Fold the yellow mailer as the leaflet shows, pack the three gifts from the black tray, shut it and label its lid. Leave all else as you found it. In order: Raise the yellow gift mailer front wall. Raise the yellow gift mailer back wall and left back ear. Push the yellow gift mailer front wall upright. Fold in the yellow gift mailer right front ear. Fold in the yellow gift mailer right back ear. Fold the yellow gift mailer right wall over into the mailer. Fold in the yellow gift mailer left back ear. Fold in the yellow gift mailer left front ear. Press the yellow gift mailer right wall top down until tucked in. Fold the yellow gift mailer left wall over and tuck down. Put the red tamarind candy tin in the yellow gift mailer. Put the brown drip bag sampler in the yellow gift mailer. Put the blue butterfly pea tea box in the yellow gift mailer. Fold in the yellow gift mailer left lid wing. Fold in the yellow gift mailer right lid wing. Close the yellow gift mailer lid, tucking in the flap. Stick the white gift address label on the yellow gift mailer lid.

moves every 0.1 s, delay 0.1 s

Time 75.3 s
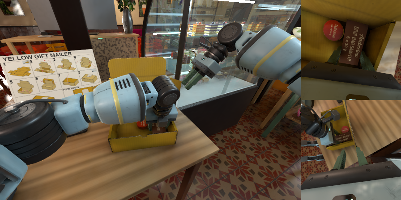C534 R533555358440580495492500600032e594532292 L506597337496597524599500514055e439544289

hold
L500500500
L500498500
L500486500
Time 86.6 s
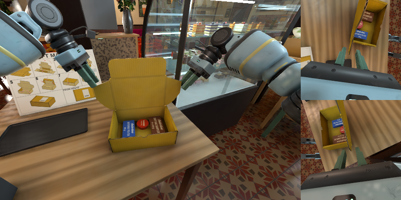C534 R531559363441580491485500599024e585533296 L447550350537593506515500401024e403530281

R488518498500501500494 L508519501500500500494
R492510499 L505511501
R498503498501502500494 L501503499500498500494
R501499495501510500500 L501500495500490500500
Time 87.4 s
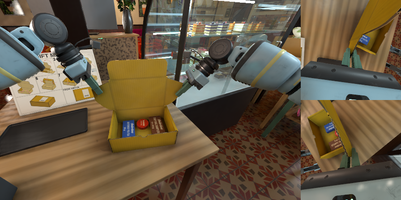C534 R526565359441580509514499599003e599537291 L451557347534593516542500409003e396536278

R496501485499534500500e524486483 L508501488500466500500e493501497
R493500487499533500500e513479487 L508499490500466500500e495494496
R492500488500532500497e504480493 L509500493500467500497e500489499
R491501490500532500500e496482498 L510500495501468500500
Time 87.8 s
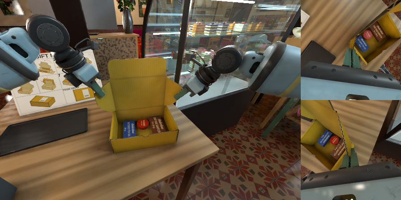C534 R524565353452580536560499580002e610530283 L455556342522592531581500441002e391534275

R490501493501531500500e489490505 L511500496501468500500
R489502495502532501504e483499511 L512501498502467500504
R488502497503533501500e475498515 L513501499504467500500
R487504498506534503500 L514504499507467499500
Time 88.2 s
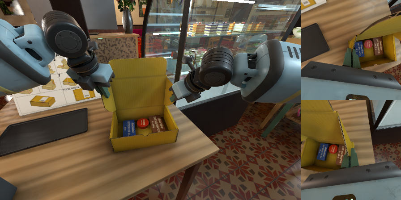C534 R520565350473578557590499544002e606526285 L459556340505591540599501485002e395530277

R487505498510532504500 L513505498511469499500
R491509497515522505500 L509508495517478500500
R497512497520511504500 L505512492522489501500
R500514497522503503500e501516504 L503515491523497502500
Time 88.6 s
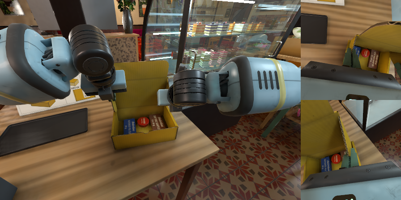C534 R515568348494564577600502506002e595526291 L464559339488582556597499523002e401529280

R502515498522499502500 L501517492523501504500
R503514500521496500500 L499518493522504505500
R503514500520495499500e504519501 L498518494520506507500
R502509500512496498500 L498512496512505505500e492507497
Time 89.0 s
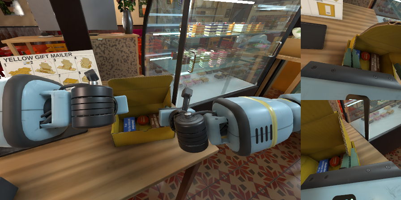C534 R516575348488534593599503511002e597535292 L464566335486558580598497519002e396534278

R501502500504499499500 Le498501499
L499501501500500500500
hold
hold
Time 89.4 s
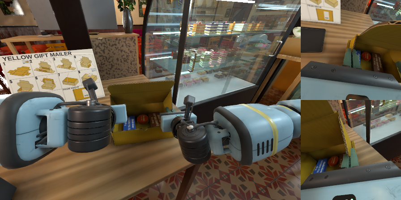C534 R516575347486527595599502514002e598537291 L464567334487551585599499516002e395535277

L500499497500499500516
L501496491
L504488480500500500500e500490499
L501482473499502500508
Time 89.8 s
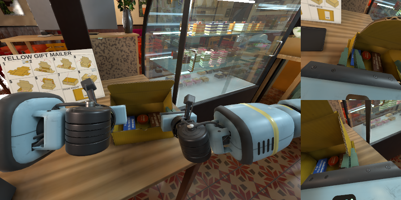C534 R517575347487528595599502513002e598537291 L464566331487552585599499516018e395535277

L485480475495512502500
L468482482490524505509
L465477488488531506500
L474474492487533507508e456488447
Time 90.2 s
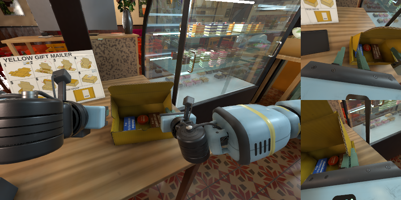C534 R517576348487528595599501513002e598537292 L456559322504559580600504492035e382532268

R500500500 L489470499487533506500e478485466
L501465505487533506509e495486488
L508465509487533506500e509488508
L512466510487534506508e520486520
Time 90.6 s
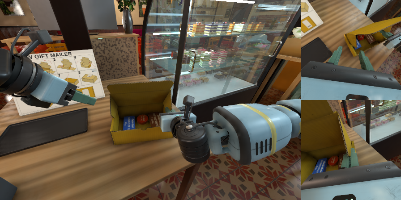C534 R516575347487528595599501513002e597537292 L452544322532574559584507446052e370526252

L522471512487534506500
L533477516488532506507
L543486519490528505500
L548493520491524504500
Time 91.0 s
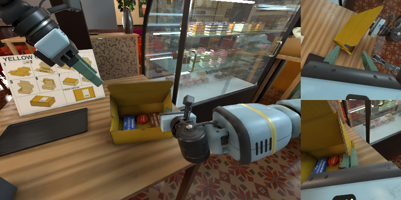C534 R516575347487528595599501513002e597537292 L463532328545586525549500413067e384520265

L548499521493520504503e565491533
L548505522495516503500e566491526
L547509523496512502500
L542513522497507502500
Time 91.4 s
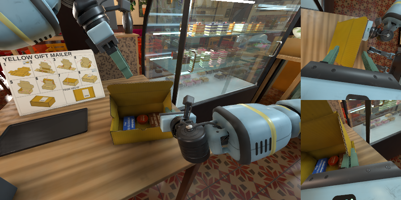C534 R516575347487528595599501513002e597537292 L484533337545589503522492403070e412516280

L537515519499504501500
L533515518500503500504
L524517508499502500500
L513522493
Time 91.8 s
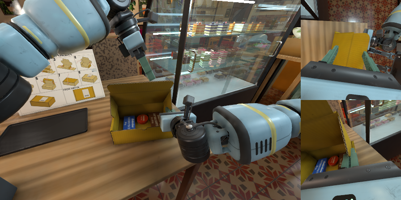C534 R516575347487528595599501513002e597537292 L500539344544590496514489402074e437517284

L503525486499499500500
L500529487e471515503
L500530494501500500500e478514502
L499530500504500501494e483513502
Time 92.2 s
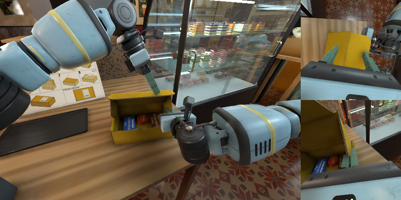C534 R516576348487527595599501513002e597537292 L502550339544590495514487402074e432523286

R500499500 L498528505505500501500
L497524509506499501494
L497518510511499502500
L497514509518499503494
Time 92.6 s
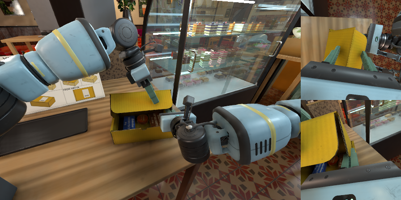C534 R516576347487528595599501513002e597537292 L502559341543590501514495401065e427528287

L497509509523500504500
R500499500500500500516 L497507510524500504494e479493494
R500498497 L498504508518500503500
R501498493 L498502504509499501494
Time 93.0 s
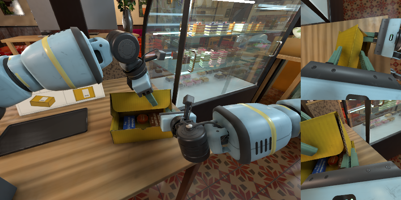C534 R516575348487528595599501513010e597537292 L502562344539588529514526404053e419527285

R503499484499501500500
R505500471497504500500 L499501500500500500494
R504501472497505499500e493498503
R502501486 L499501500500500500494
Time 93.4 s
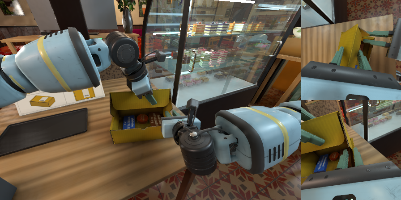C534 R518574338490530595600501510018e598537291 L501561345538586533514530406043e417526284

hold
L500501500499500500497
hold
hold
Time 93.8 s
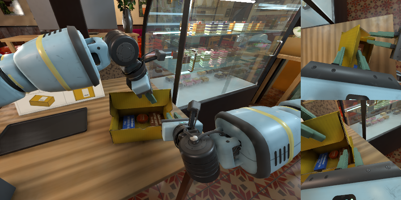C534 R518574336492531595600501508018e596535292 L501561345538586533514530406036e417525284

hold
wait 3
R519501502495505500500 L500510494511499502500
R538499506490509500500e528492485 L501519487522499504500
R548491514484508498500 L501524484525500505500
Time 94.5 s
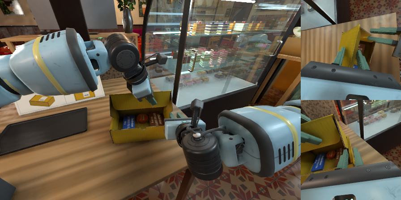C534 R523574337496536593600501504019e598535291 L502563343536583543514541410036e415525284

R546485519480502496500 L501525486523500504503
R532487512481489494500 L501524489521500503500
R515491501485476492500 L501522492516500502506
R504494493489469492500e529494470 L501515494496500499500e497520503
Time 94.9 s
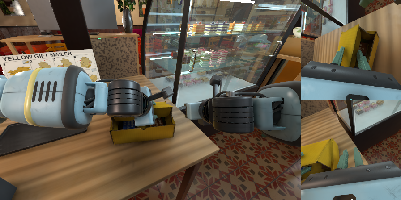C534 R540570343495559581599495510018e615530279 L502573338533566568510569428046e410527283

R498496489491467493497e523495474 L500507495475500497515e499523504
R495498487492467494500 L500504497465500495500e506517505
R494499486493467494500 L501503497465500494525e510512505
R494500485493467494500 L501505495470500495500
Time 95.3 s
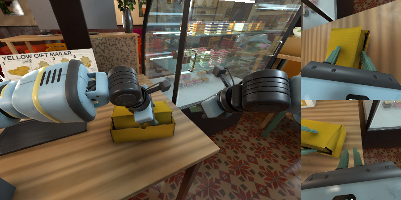C534 R539567337466571562582489556015e625527268 L503575336536583543514541410069e410534284

R493499484493467494500 L502506493477501496516
R493499483494467494500 L501510491
R494500483494466494500 L502514490498500500500
R495500482494466494500 L502517489502500501500
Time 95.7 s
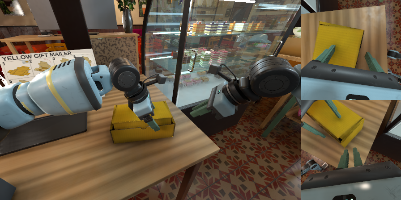C534 R536567331450579535545490589015e627528266 L503578333540589521514517402092e413538286

R496499482494466494497 L502519490503500501500
R496499482493466494500e484497517 L501515493502500500500
R497500484494469494500 L499503495e497497499
R499499490497481497500 L495480493
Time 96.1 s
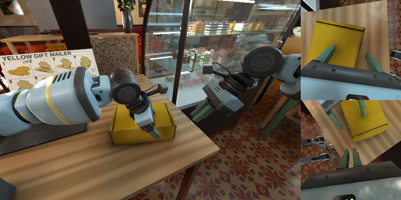C534 R535567323448586500497498600012e622528272 L504582330540588526514522404093e411540285

R500500496499493499500 L487455492499500501497
L470452487503499502500
L451468481506499502496e455481478
L440485479507499502500
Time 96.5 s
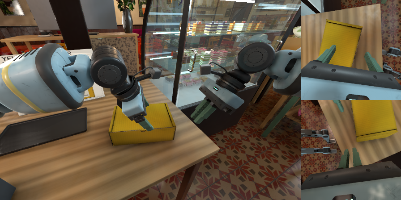C534 R534567321450586493485500599012e619528274 L494567325537588528515525404085e405533282

L435495478508499503497
L434500478508499504500
L435501478508499504496e448506453
L435500478508499504500e450506446
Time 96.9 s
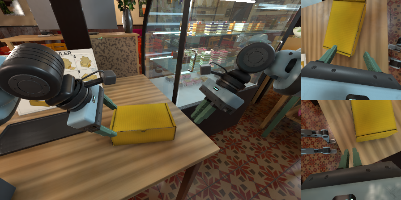C534 R534567321450586493485500599012e620528274 L467564316533586539515536408078e382532267

L435500477509500504497e454508439
L435500477508500503500
L435500477508499503496
L435501478508499504500
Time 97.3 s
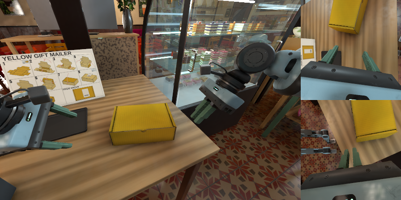C534 R534567321450587493485500599012e620528274 L439564306529581550513549414071e362536241

L436500478508499504497
L436500478508499503500
L435499477508499503497
L435499478508499503500e506514428
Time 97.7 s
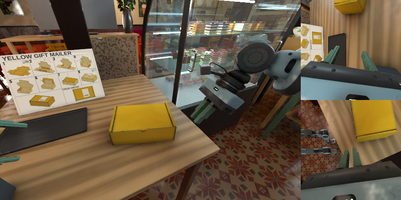C534 R534567321450587493485500599012e620528274 L411564297524575561512560421065e353542208

L435499478508499504496e511516435
L436499478508499504500e515516442
L436499478508499503497e518513450
L436500477508499503500e518512459
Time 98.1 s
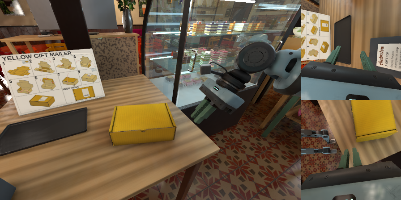C534 R534567321450587493485500599012e620528274 L383564287520568570510570429058e357548179

L441499479508500503500e516513468
L463499487505500502500e509509484
hold
L500500501500500501500
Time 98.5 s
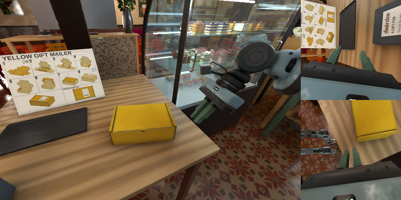C534 R534566321450587493485500599012e620528274 L363563280517562576508576436058e364553166

L501500501
hold
hold
B499497502
B498492505
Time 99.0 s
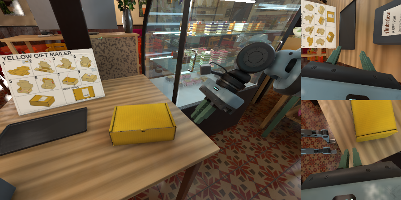C534 R534566321450587493485500599012e620528274 L363563280517562577508577436058e364553165

B496487508
B494482512
B493477515
B492473518
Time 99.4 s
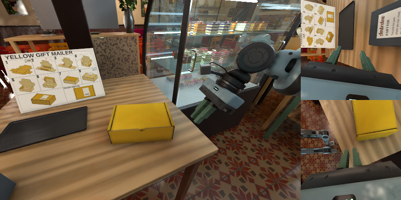C534 R534567321451587493485500599012e620528274 L363563280517562576508576436058e364553165

B491470520
B491467522
B490464523
B489463523
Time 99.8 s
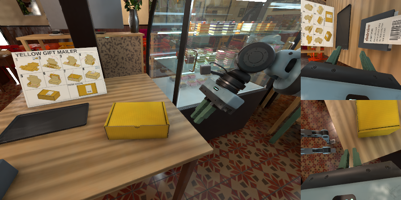C534 R534566321451587493485500599012e620528274 L363563280517562577508577436058e364553166

B489463524
B490464524
B490465524
B490467522
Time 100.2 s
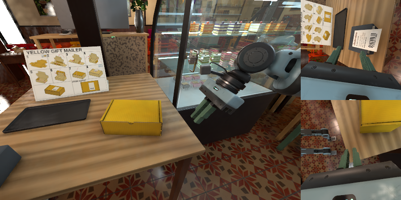C534 R534566321450587493485500599012e620528274 L363563280517562577508577436058e364553166

B491469520
B492473517
B493477515
B495482512
